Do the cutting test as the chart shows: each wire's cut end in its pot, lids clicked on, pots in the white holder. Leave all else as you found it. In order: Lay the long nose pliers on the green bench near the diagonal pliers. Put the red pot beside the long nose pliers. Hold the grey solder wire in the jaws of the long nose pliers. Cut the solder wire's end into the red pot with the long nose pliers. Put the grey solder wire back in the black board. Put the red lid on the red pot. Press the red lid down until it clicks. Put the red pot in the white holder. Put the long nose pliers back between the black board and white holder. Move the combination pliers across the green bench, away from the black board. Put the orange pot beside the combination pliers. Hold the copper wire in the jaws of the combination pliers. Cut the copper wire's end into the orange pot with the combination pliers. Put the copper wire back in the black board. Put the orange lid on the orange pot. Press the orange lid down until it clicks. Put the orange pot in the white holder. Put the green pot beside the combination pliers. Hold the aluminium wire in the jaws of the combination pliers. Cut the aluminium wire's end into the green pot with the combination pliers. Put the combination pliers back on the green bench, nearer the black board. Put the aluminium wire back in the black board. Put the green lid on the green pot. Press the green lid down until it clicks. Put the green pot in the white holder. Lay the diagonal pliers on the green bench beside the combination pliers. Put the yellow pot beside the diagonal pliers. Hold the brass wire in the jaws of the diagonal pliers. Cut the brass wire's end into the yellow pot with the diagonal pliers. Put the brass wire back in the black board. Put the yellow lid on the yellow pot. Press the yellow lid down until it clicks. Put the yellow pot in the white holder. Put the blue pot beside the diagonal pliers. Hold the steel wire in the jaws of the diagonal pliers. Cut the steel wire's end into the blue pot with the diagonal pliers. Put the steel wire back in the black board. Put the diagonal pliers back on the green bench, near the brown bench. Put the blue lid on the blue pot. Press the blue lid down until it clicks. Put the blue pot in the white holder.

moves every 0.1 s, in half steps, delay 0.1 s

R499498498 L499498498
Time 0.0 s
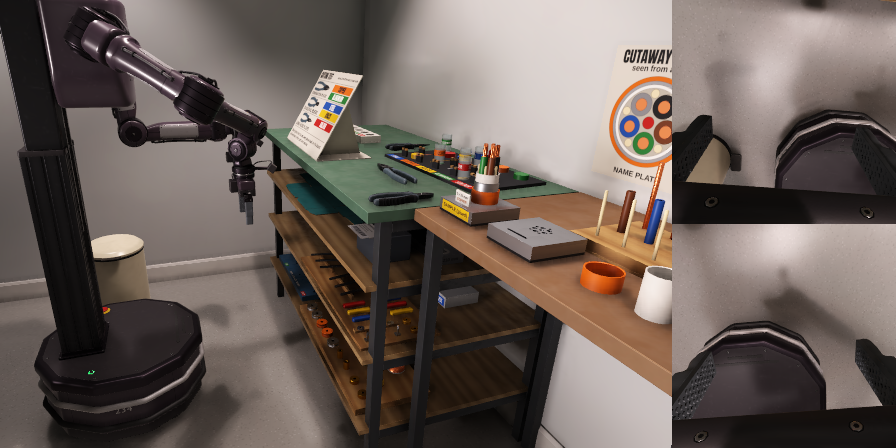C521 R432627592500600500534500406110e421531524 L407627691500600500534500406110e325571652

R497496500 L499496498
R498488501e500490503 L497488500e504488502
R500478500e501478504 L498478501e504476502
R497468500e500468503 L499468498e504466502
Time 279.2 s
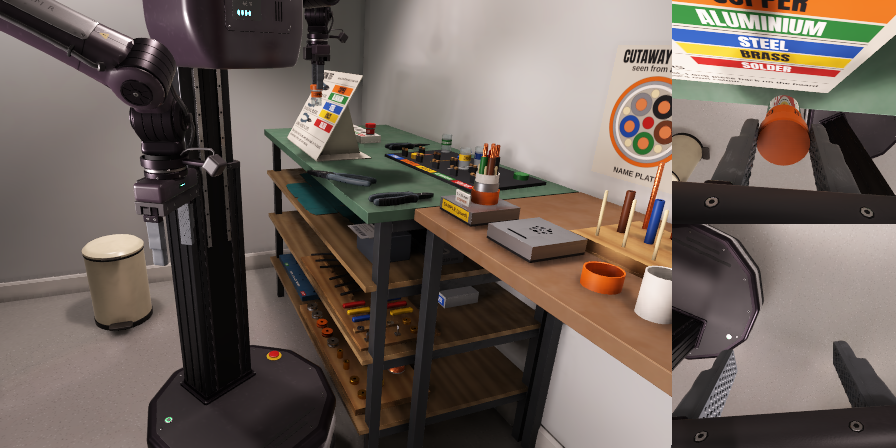C521 R434582428500600500481500402075e374477398 L484532642500600500532500405039e518413589

B440536499
B440536499
B441536499
B444534498
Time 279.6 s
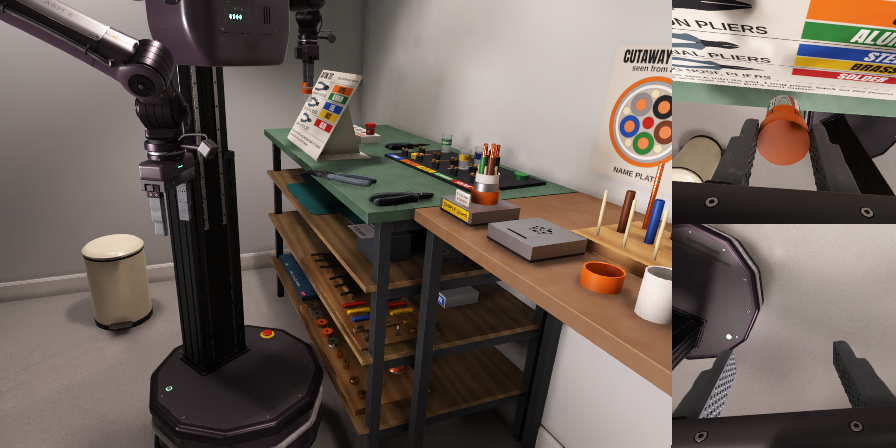C521 R424582458500600500481500402075e364477428 L475532672500600500532500405039e508413618

B446533499
B448531499
B451529499
B456526499
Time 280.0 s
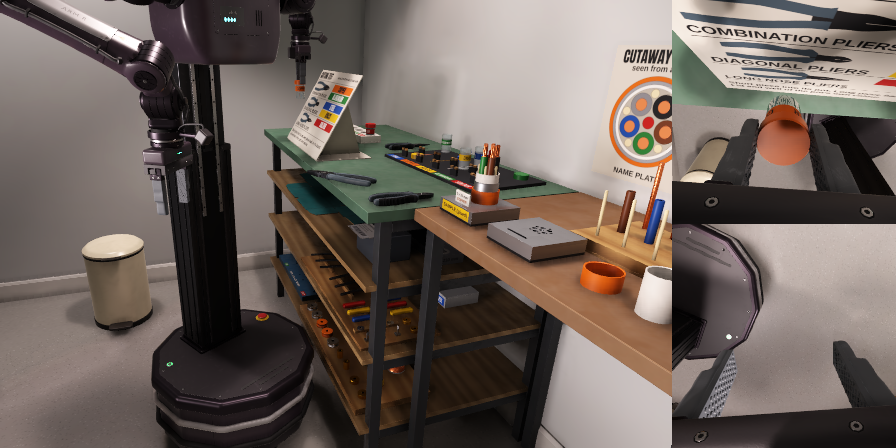C521 R415582485500600500480500402075e355477456 L467532699500600500531500405039e500413645

B461524499
B466521499
B471518499
B476514500
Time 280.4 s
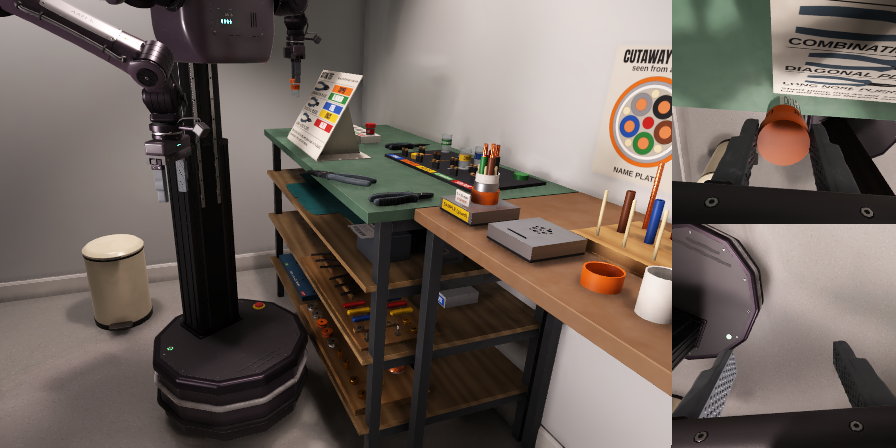C521 R409582504500600499480500402075e348477476 L462532718500600500531500405039e494413665

B482510500
B488507500
B494503500
hold
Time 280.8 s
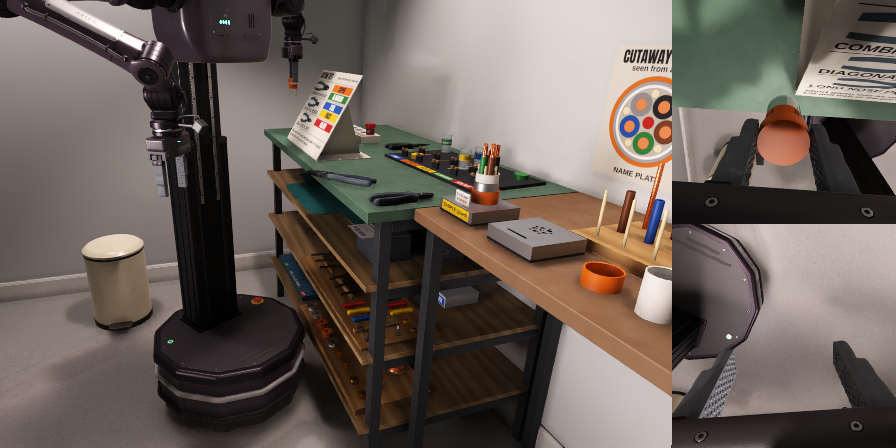C521 R406582512500600499480500402075e345477485 L459532725500600500531500405039e491413674

hold
hold
hold
hold
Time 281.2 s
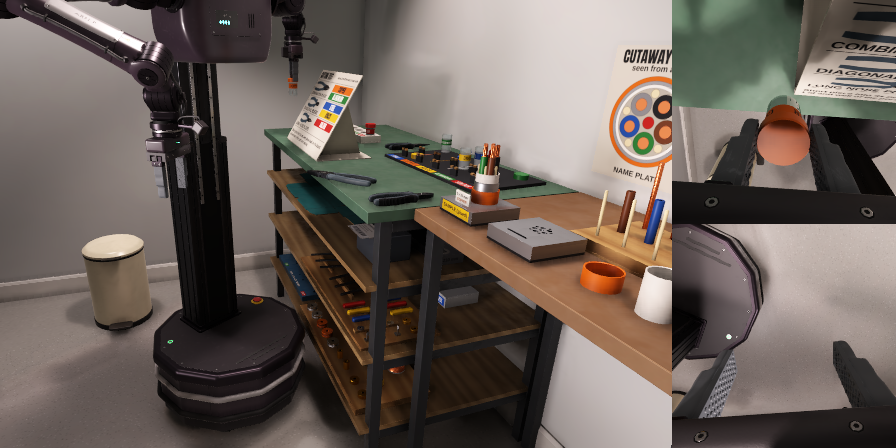C521 R406582511500600500480500402075e345477485 L459532724500600500531500405039e491413675

hold
hold
hold
L512508524
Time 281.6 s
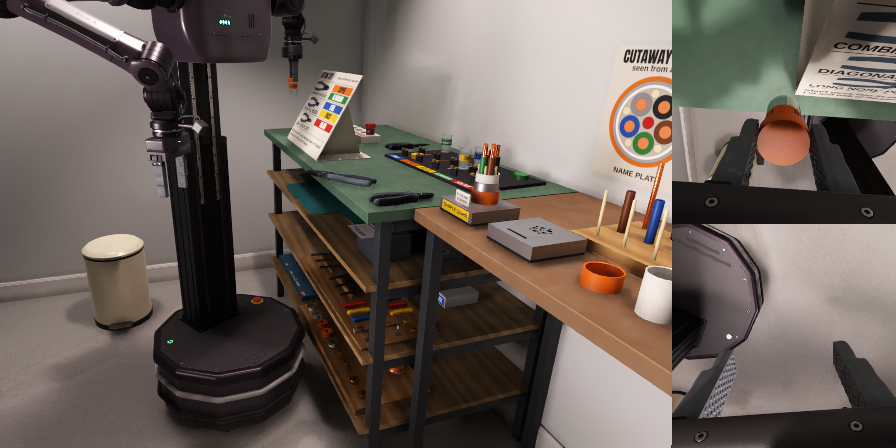C521 R406582511500600500480500402075e345477485 L459532725500600500531500405039e491413675

L530516550
L540524571
L547528579
L552528576
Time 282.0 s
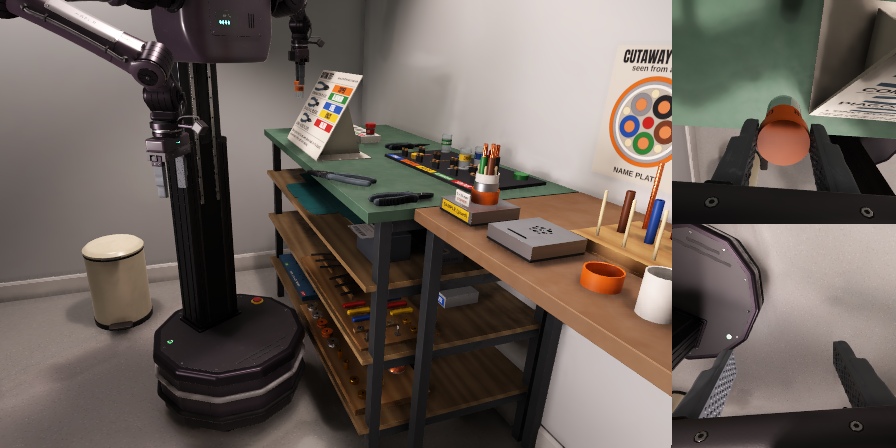C521 R406582511500600500480500402075e345477485 L466536736500600500531500405039e489417680

L562526568
L573524548502498499500e511534522
L584520528
L593518510
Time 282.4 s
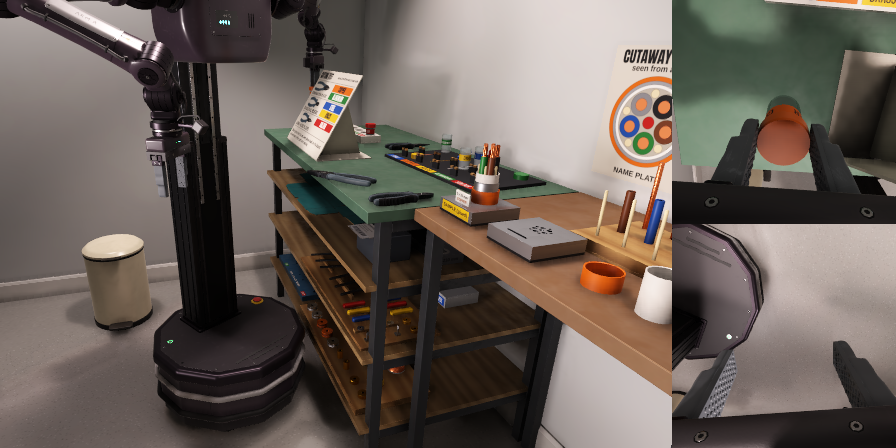C521 R406582511500600500480500402075e345477485 L481542749500600500532500405039e489424687

L595516497
L596516492
L593516491
L593516491
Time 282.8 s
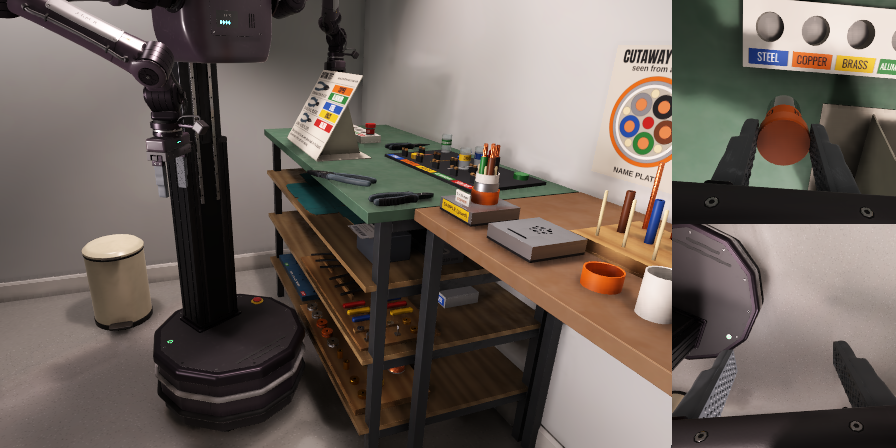C521 R406582511500600500480500402075e345477485 L503546749500600500532500405039e494428687

L591516493
L579514493500498500500
L559510494
L529504496
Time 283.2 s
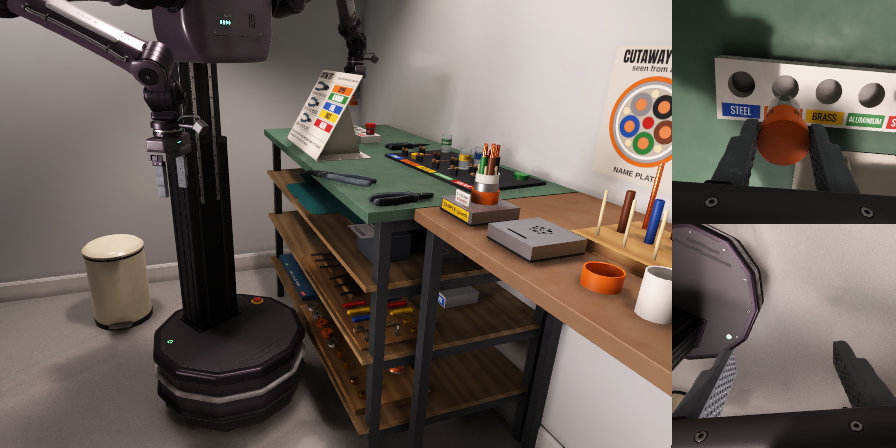C521 R406582511500600500480500402075e345477485 L522549748500600500533500406039e499432687

L506500498
hold
hold
hold
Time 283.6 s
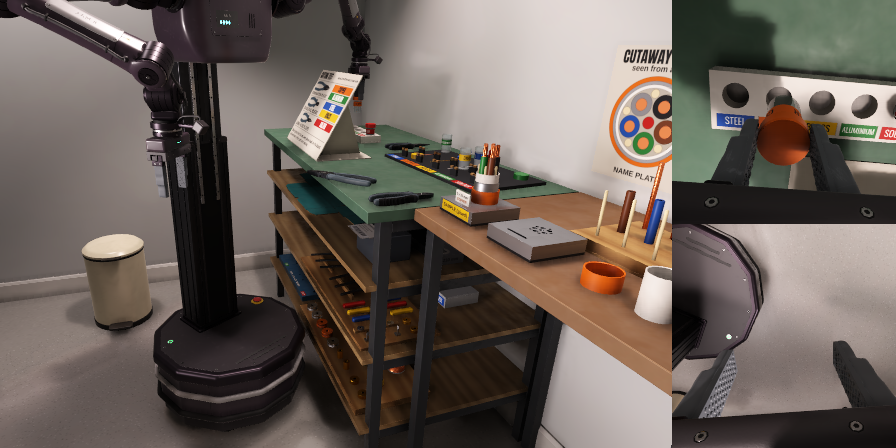C521 R406582511500600500480500402075e345477486 L524550747500600500533500406039e500434687

hold
L497498500
hold
L494496500
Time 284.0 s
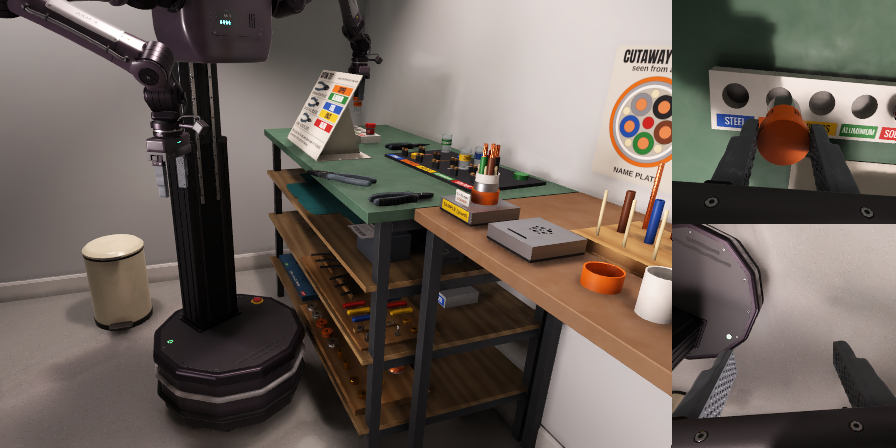C521 R406582511500600500480500402075e345477485 L525550748500600500533500406039e500434687

hold
hold
hold
L493524501e510520505
L487550500
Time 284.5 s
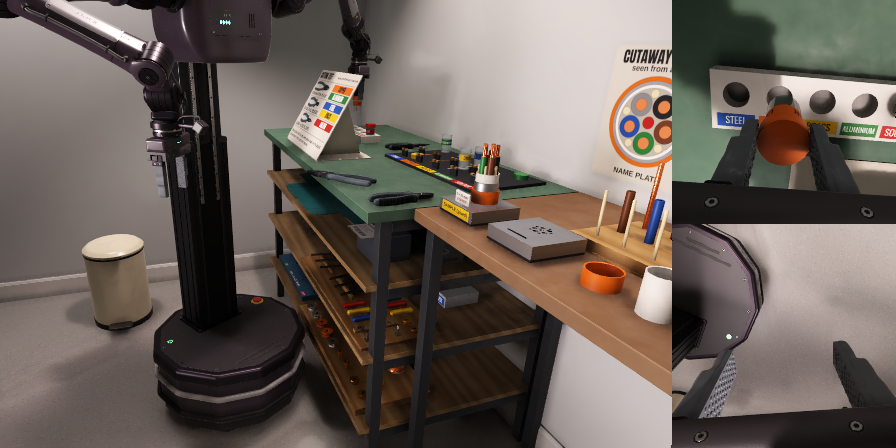C521 R406582511500600500480500402075e345477485 L524550748500600500533500406039e500433687

L486556502
L489548502
L493538501
L496528501
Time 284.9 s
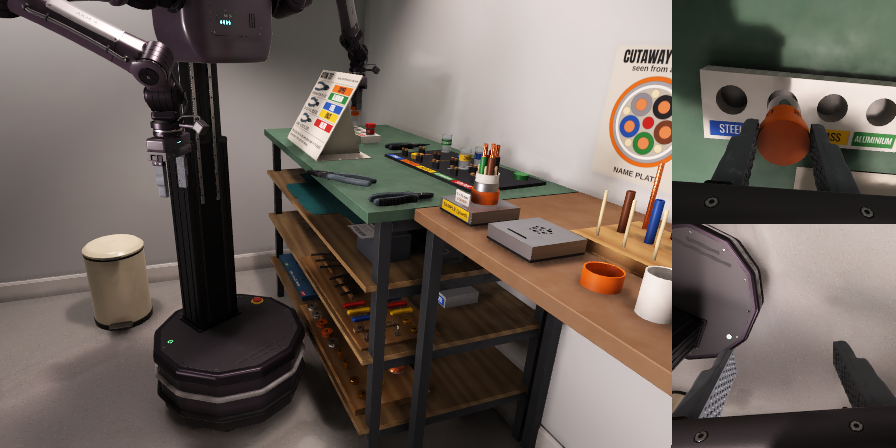C521 R406582511500600500480500402075e345477485 L522561748500600500533500405039e501441690

L496516498
hold
hold
hold
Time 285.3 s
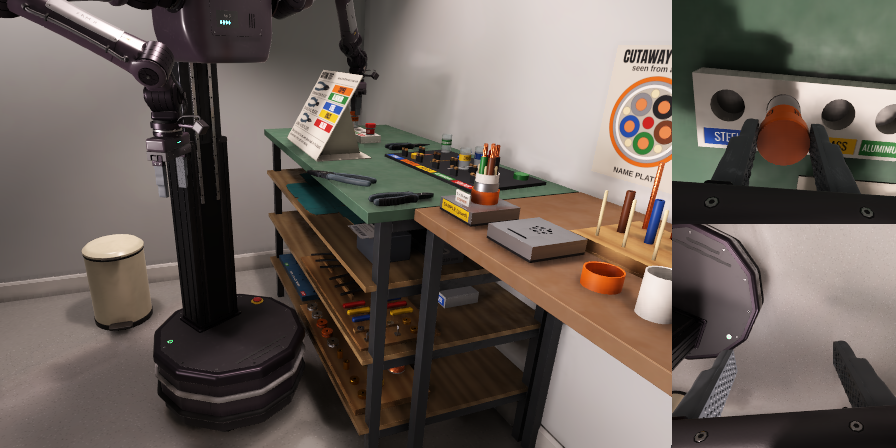C521 R406582511500600500480500402075e345477486 L522565748500600500533500406039e502444691

L497500500
L496502501
L497508500
L497510500
L497506500
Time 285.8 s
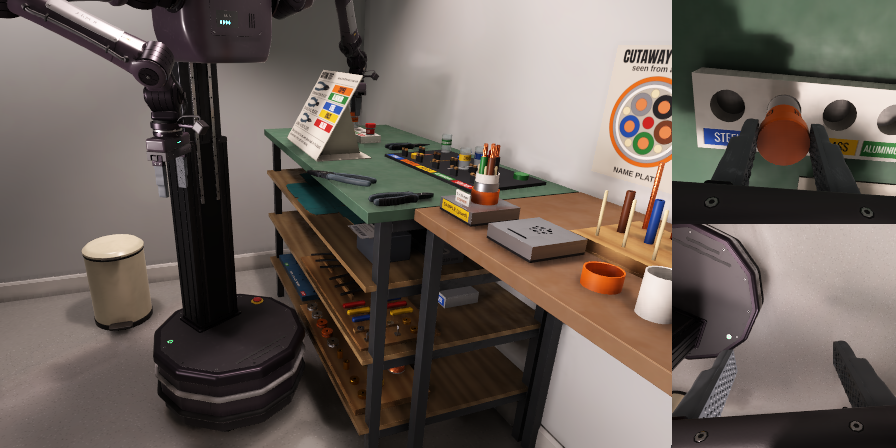C521 R406582511500600500480500402075e345477485 L522567748500600500533500406039e502445691

hold
hold
hold
hold
L497508500
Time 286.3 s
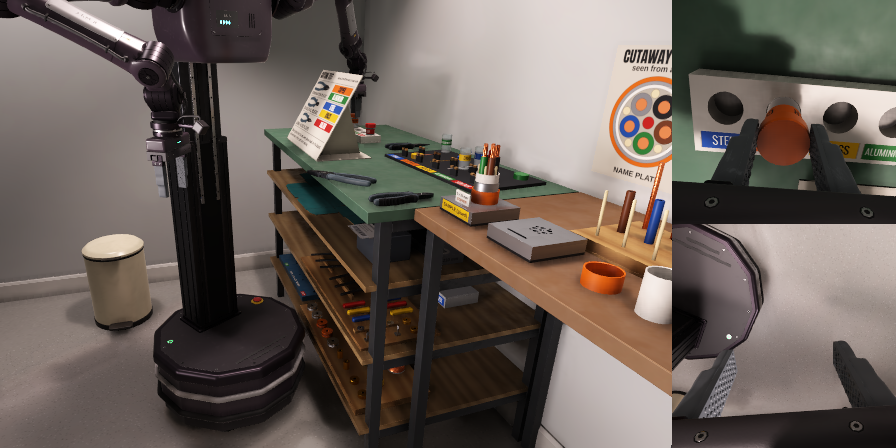C521 R406582511500600500480500402075e345477485 L522567748500600500533500406039e502446691

L497516500
L499520498
L498516501
L497510500
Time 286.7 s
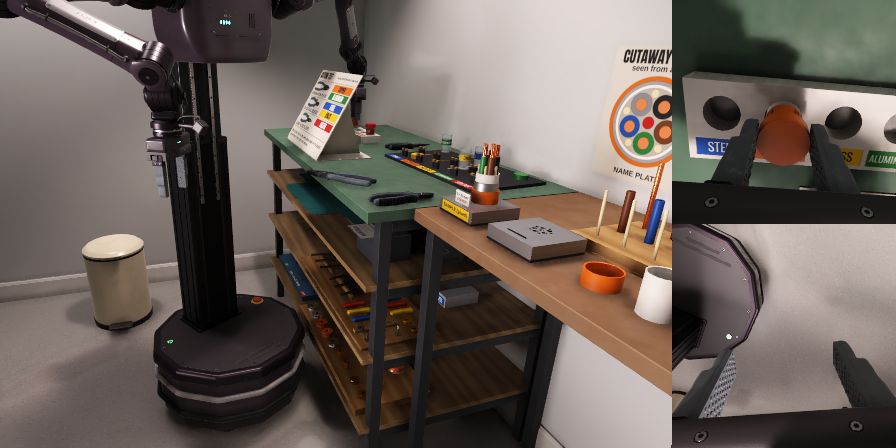C521 R406582511500600500480500402075e345477485 L522571748500600500533500405039e503449692

hold
hold
L497502500
L497502500500500500511
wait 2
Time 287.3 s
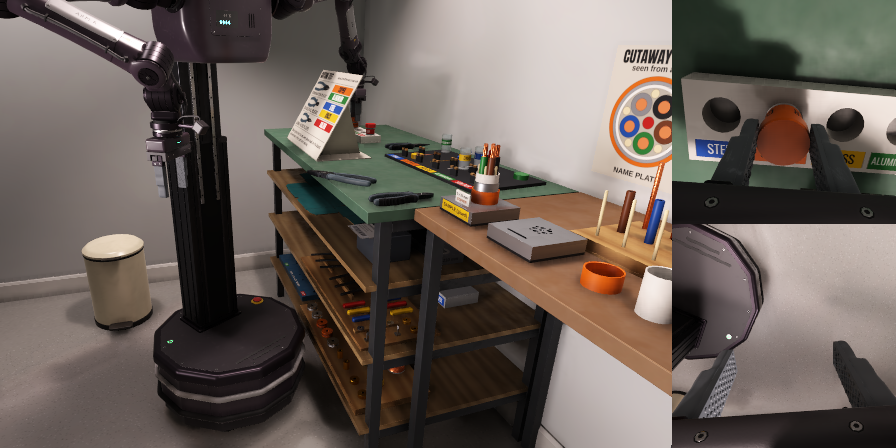C521 R406582511500600500480500402075e345477485 L522572748500600500533500405039e503450692

hold
hold
hold
L497494500
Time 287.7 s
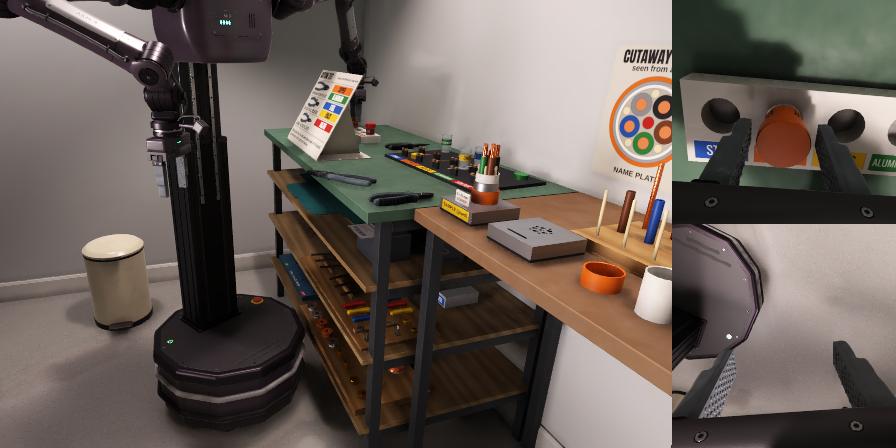C521 R406582511500600500480500402075e345477485 L522572748500600500533500405050e503450692

L497476500
L497456500
L497442500
L496442498
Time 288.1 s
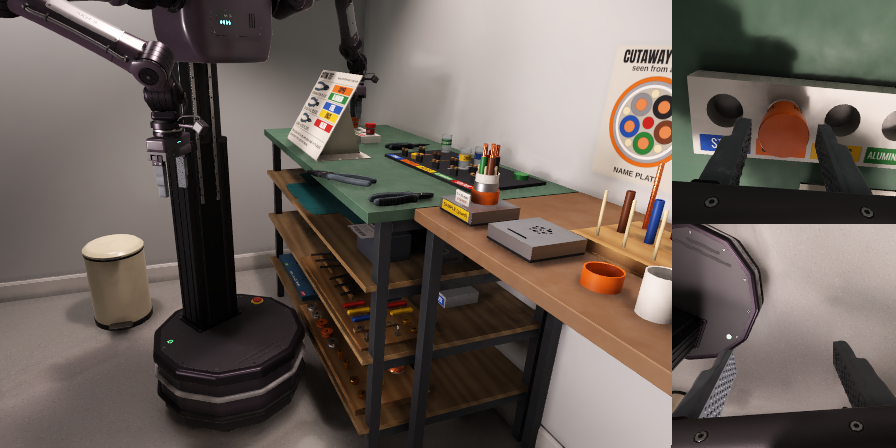C521 R406582511500600500480500402075e345477486 L522567748500600500533500405050e502446691

L497464500
L499488498
hold
hold
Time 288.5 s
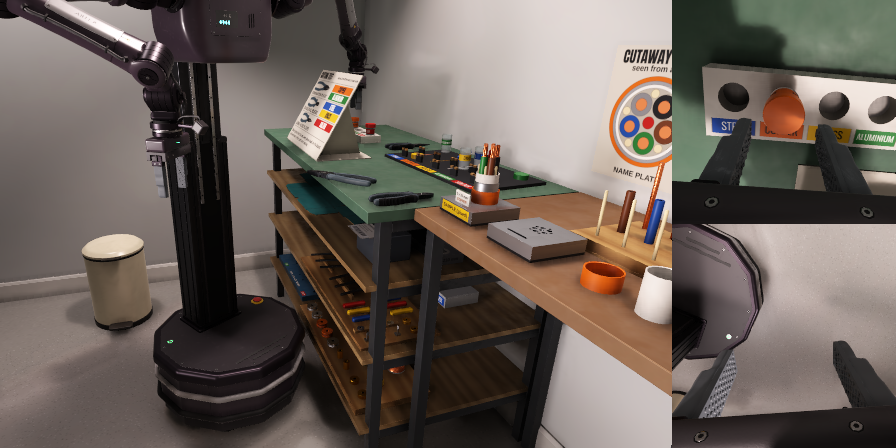C521 R406582511500600500480500402075e345477485 L522559748500600500533500405050e501440689

R486474483500500500477
R474446464
R465428451
R461418446 L496498501
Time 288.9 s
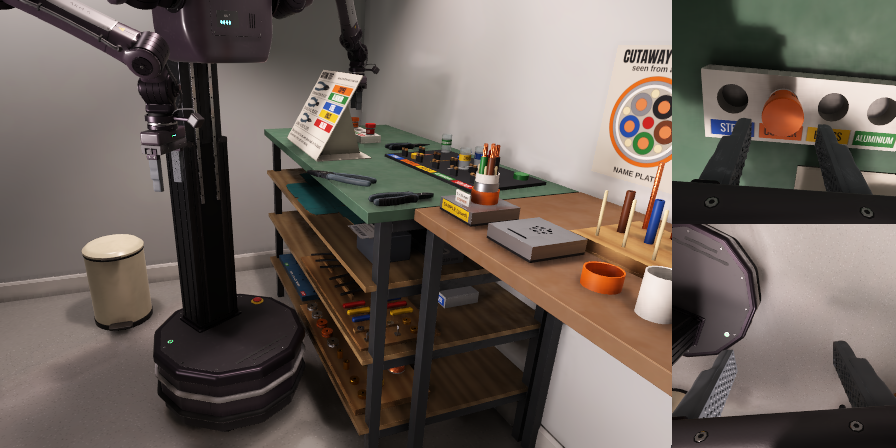C521 R404576507500600500480500402075e341472488 L522560748500600500533500405050e501440689

R460414445
R460414445
R460416445
R460416442
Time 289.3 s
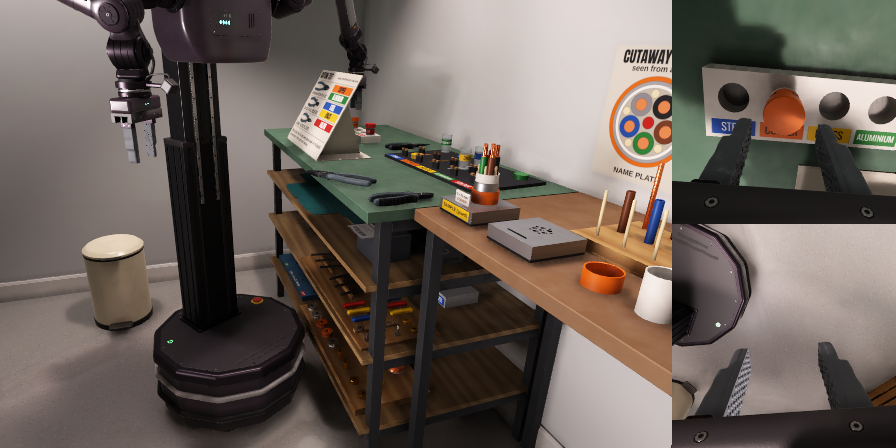C521 R396557495500600500480500402052e329459500 L521560748500600500533500405050e501440690

R459416440e477458546
R460414442e490442540
R462414443e497436537
R462416443e506432534
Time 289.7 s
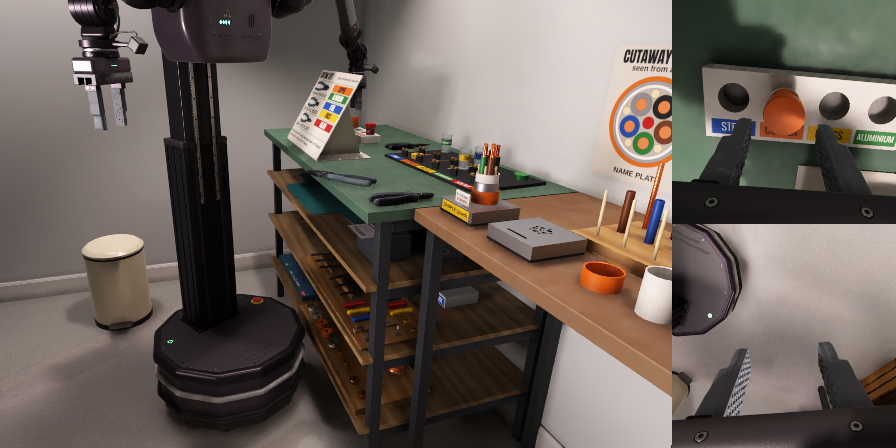C521 R387538483500600500480500402052e323448511 L521560748500600500533500405050e501440690

R460416442e515424532
R462418443e525420532
R468430451e530424529
R476446463e531438521
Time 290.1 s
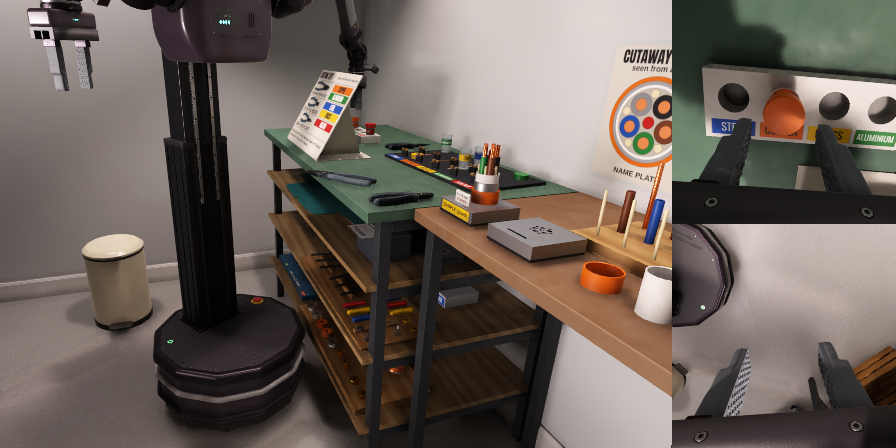C521 R379519470500600500480500402052e326432518 L522560748500600500533500405050e501440690

R485468479e519464513
Re507488505
hold
hold
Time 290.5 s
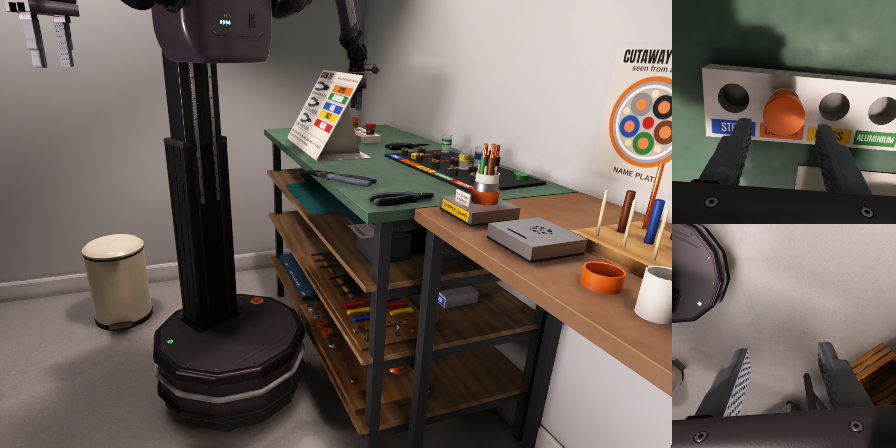C521 R376512465500600500480500402052e331423521 L522560748500600500533500405050e501440690

hold
hold
B500500502
B500500508
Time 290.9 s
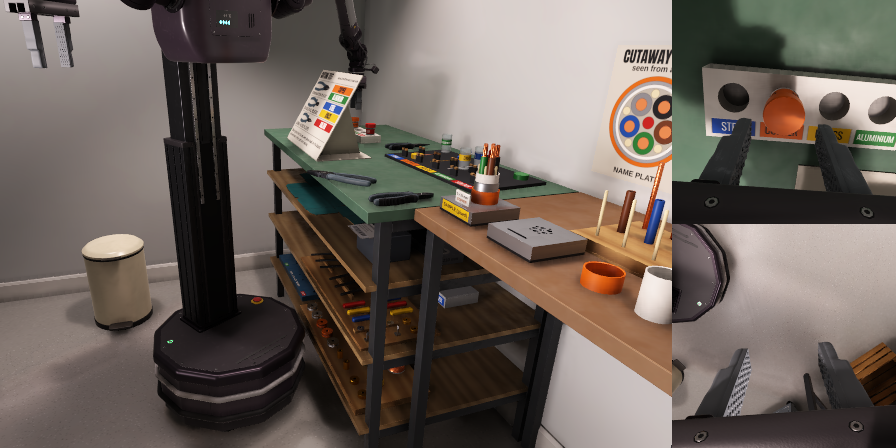C521 R376512465500600500480500402052e331423521 L521560748500600500533500405050e501440690

B500500517
B499501527
B499501536
B499501544
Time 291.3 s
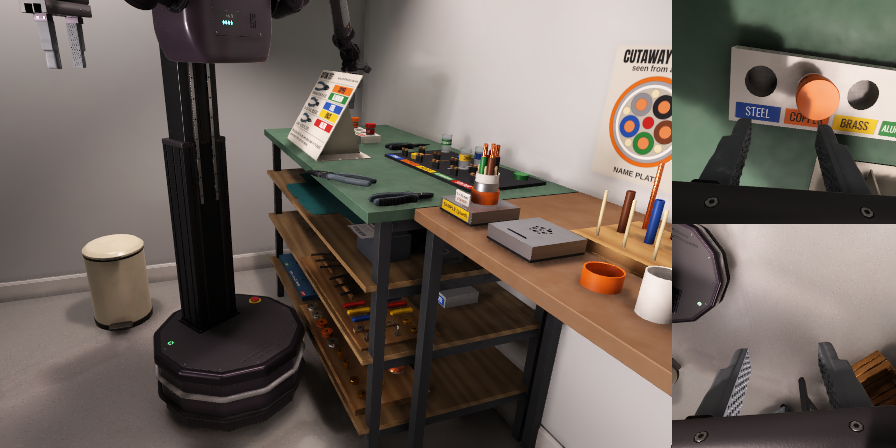C521 R385512463500600500486500401052e335423518 L512559755500600500539500408050e496440694

B498502551
B498502558
B498502564
B498502569
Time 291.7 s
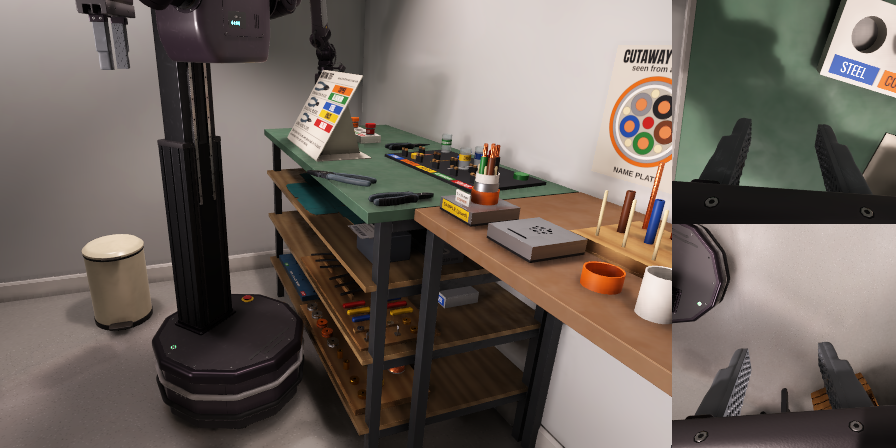C521 R408512462500600500503500400052e348423508 L485560771500600500553500415050e481440707

B497502573
B497502576
B497503579
B498503580
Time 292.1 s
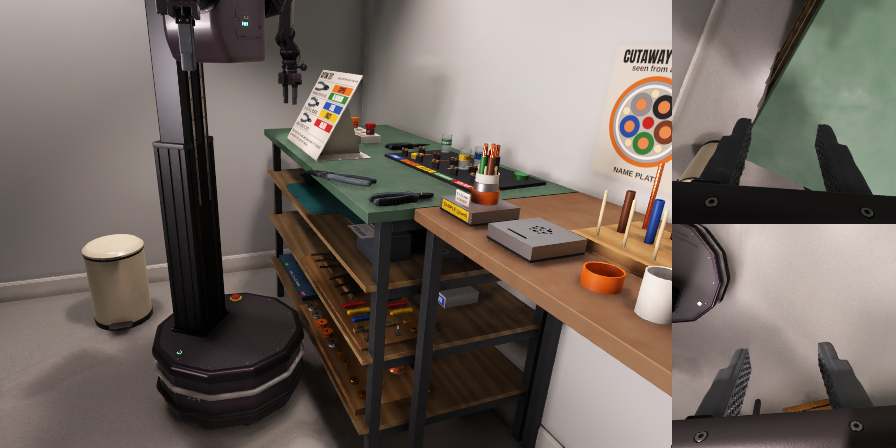C521 R439512467500600500525500403052e370423498 L444560785500600500571500430050e455440722

B498502579
B498502578
B497502576
B497502573
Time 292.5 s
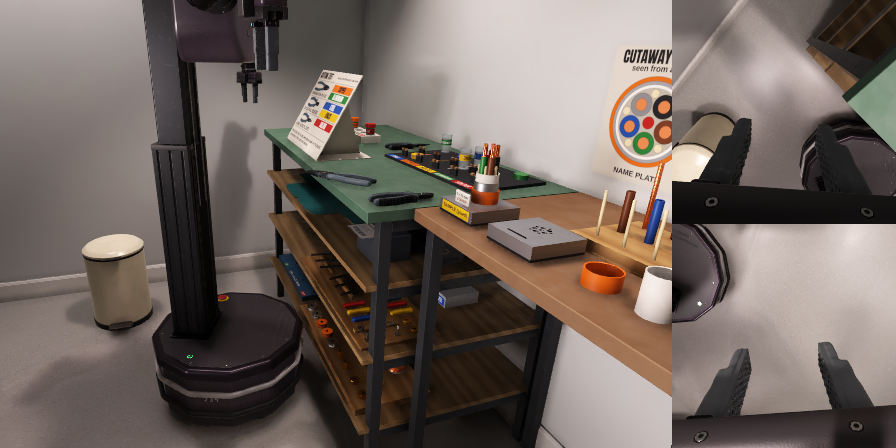C521 R471512480500600500548500412052e397423493 L399560789500600500586500449050e424440731

B498502569
B498502564
B498502557
B498502550
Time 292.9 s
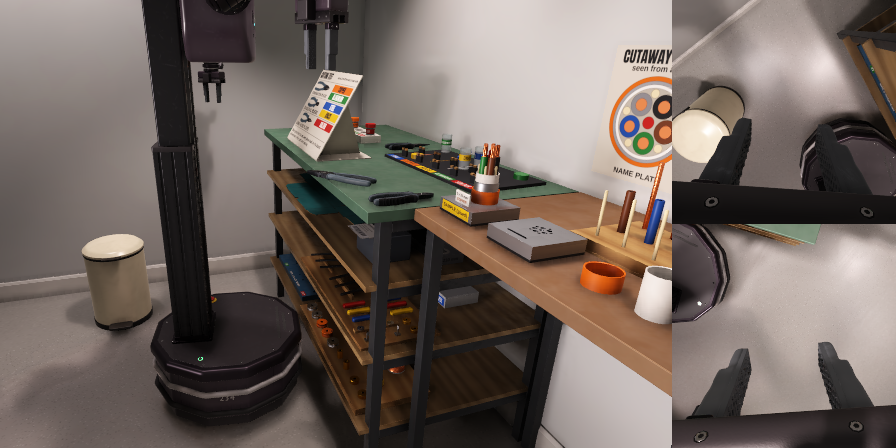C521 R495512496500600500565500424052e420423494 L359560784500600500595500468050e396440732

B499501543
B499501535
B499501526
B499501517
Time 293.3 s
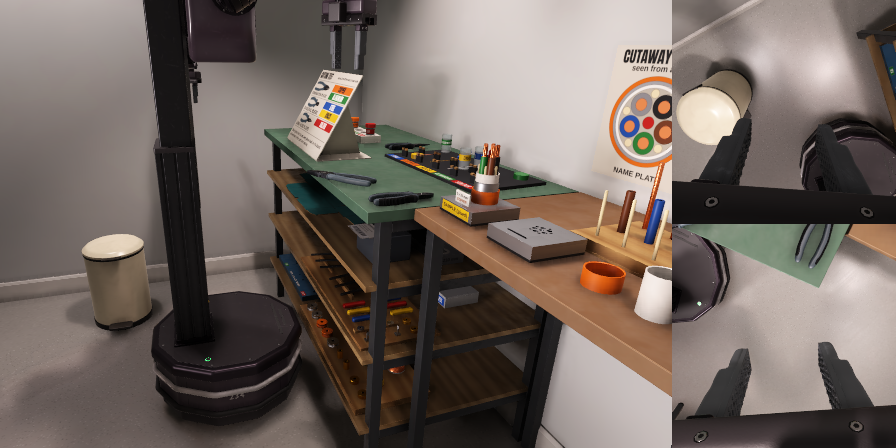C521 R507512508500600500574500433052e435423497 L337560777500600500598500480050e378440730

B500500509
B500500505
B500500510
B500501519
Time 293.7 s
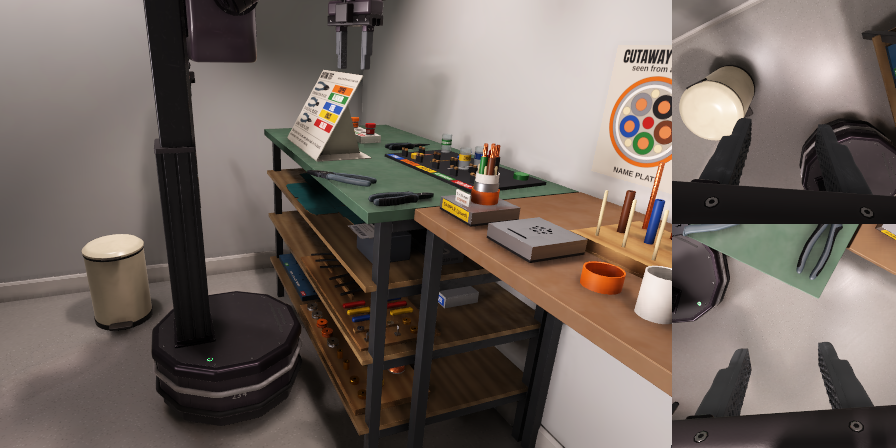C521 R510512511500600500576500435052e438423498 L332560775500600500599500483050e373440729

B501501529
B501502538
B501502546
B500502553
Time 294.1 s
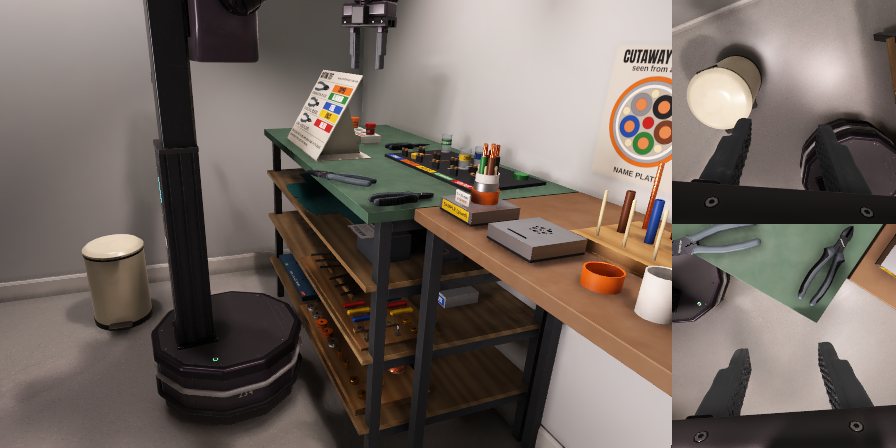C521 R519512522500600500582500443052e447423502 L316559767500600500600500493050e364440726

B500503560
B501503566
B501503570
B501503574
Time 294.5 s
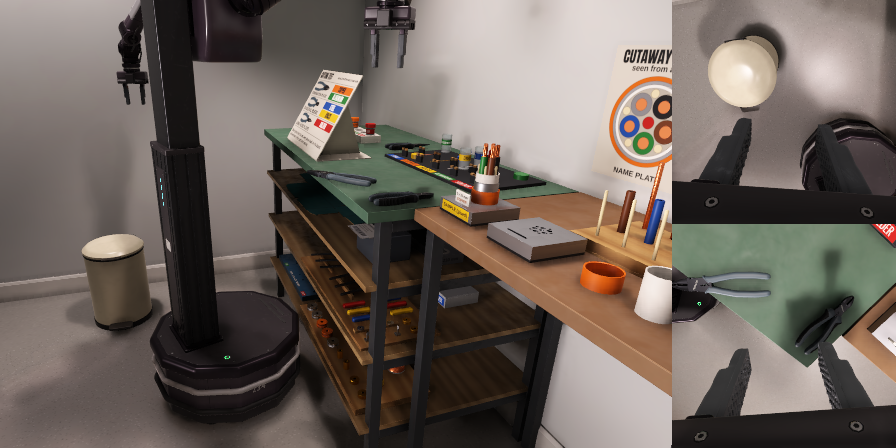C521 R532512547500600500592500460052e465423512 L287560748500600500599500512050e342440717

B501503577
B501503579
B501504580
R500500497 B501504580
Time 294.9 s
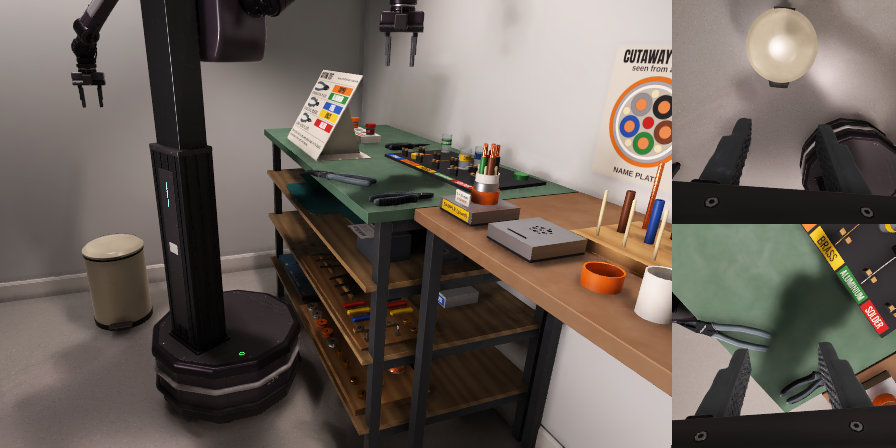C521 R543512580500600500598500483052e486423530 L256559717500600500594500535050e318440701

B500504578
B500503574
B501503571
B501503566
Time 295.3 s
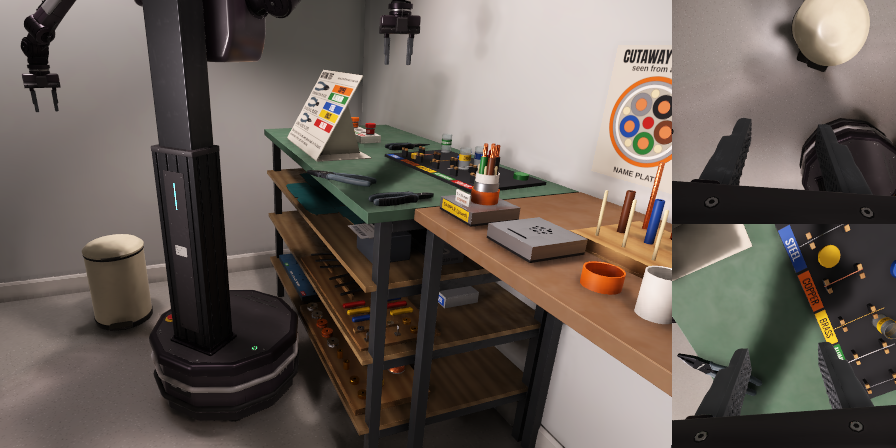C521 R545512614500600500600500506052e502423553 L234560680500600500583500556050e298440678

B501503561
B500502554
B500502547
B500502539
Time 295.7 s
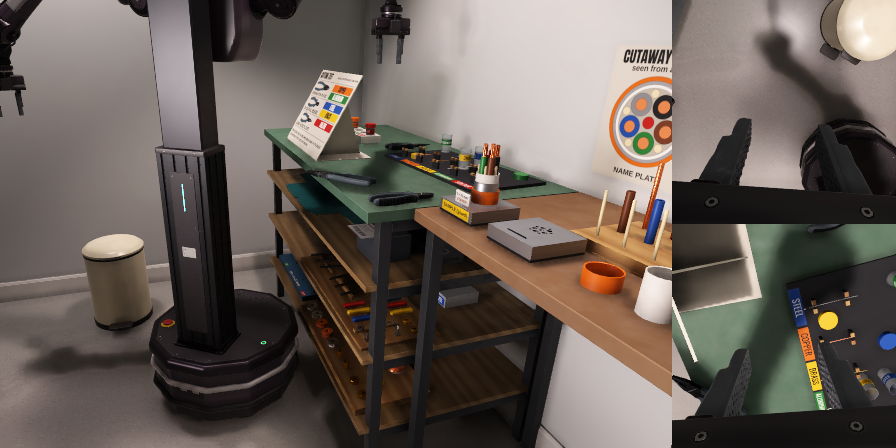C521 R541512641500600500597500524052e510423573 L223560649500600500571500570050e286440657

B501501530
B501500521
B500500512
hold
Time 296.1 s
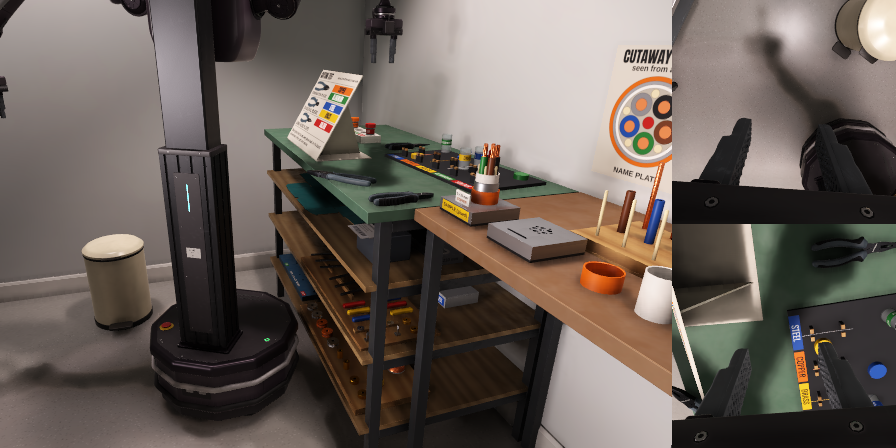C521 R538512652500600500595500532052e513423584 L221560634500600500565500576050e282440646

hold
hold
hold
hold
R510508499500516500500 L530504511500514500500
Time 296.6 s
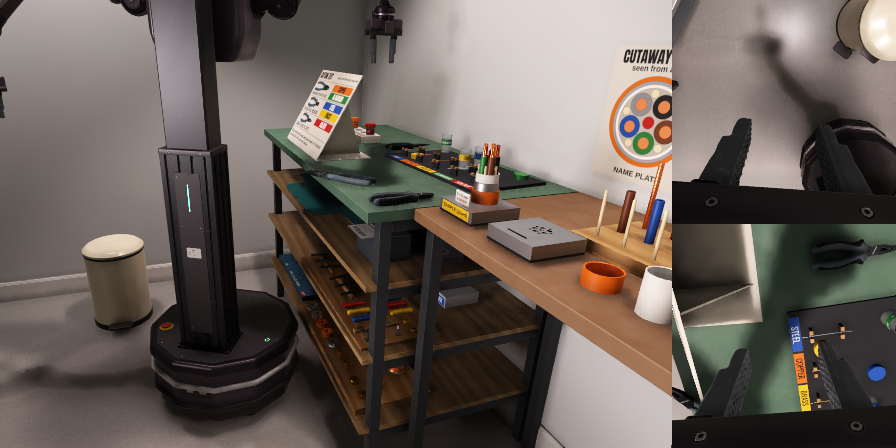C521 R538512652500600500595500533052e513423585 L221560633500600500565500576050e282440645

R520518501500530500500 L562510520500528500500
R528526502500536500500 L584512528500534500500
R534528503500536500500 L595512534500534500500
R537530503500536500500 L599514539500534500500
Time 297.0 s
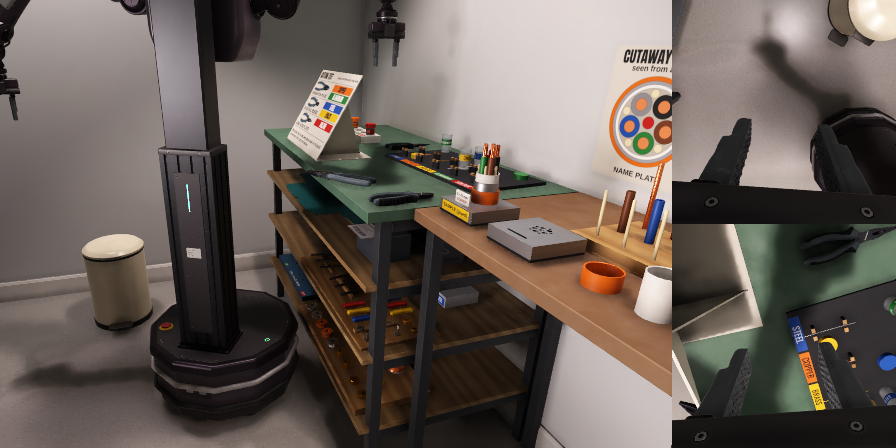C521 R541515653500600500599500515052e516425586 L232562637500600500577500564050e284435649

R535532501500536500500 L599516536500532500500
R535534501500534500500 L599518536500532500500
R535534501502534499500 L598518537502534499500
R535532501502536499500 L597516536502534499500e515488524
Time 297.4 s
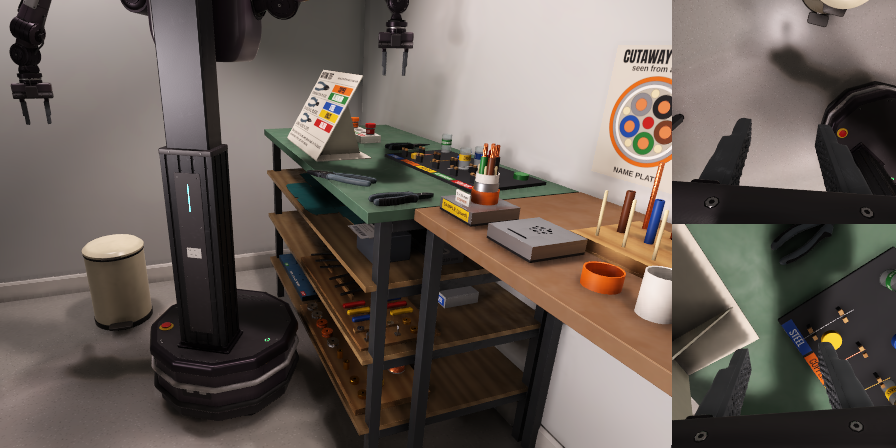C521 R549522654500600499599500487052e521430590 L254565646499600500591501542050e289428654

R535532501500536500500 L597516536500532500500
R537532500500534500500 L598518534500532500500
R535532501500534500500 L598516537500534500500
R535532501502536499500 L597516536500534500500
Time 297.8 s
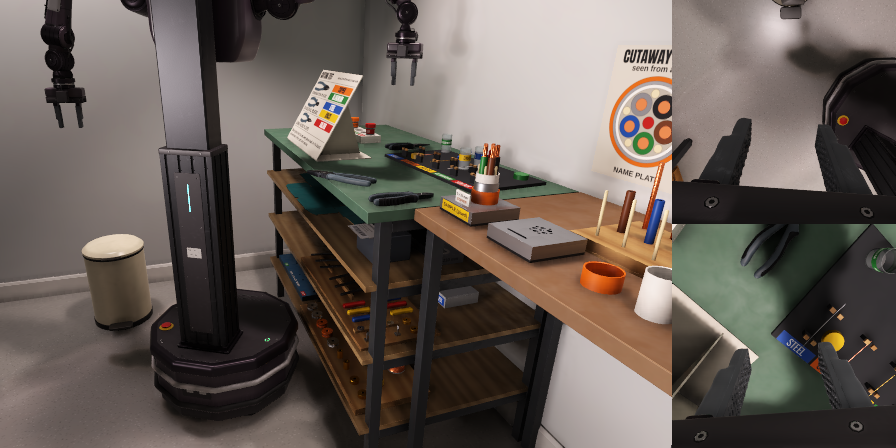C521 R558530655500600499592500461052e525435593 L276569655499600500598501518050e291426659

R535532501502536499500 L597518536500532497500
R534532500500534500500 L597518536500532497500
R534532500500534500500 L597518536500534500500
R534532503502536499500 L597518536500534500500
